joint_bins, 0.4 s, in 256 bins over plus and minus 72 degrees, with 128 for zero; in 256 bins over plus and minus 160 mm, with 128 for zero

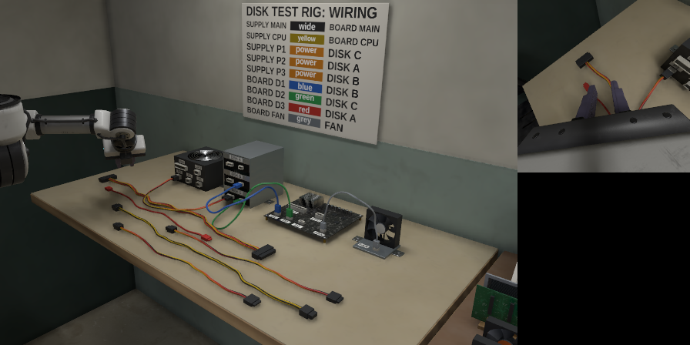R joints -88 88 94 124 -41 -96 81, 668 320 99, 31 64 -70, 90 -43 1, 26. Torso joints 655. Base. Camera 29 -907 549, 66 67 -34, 71 -70 0

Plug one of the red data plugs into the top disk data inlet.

136 134 140 117 116 117 91 61 131 128 128 128
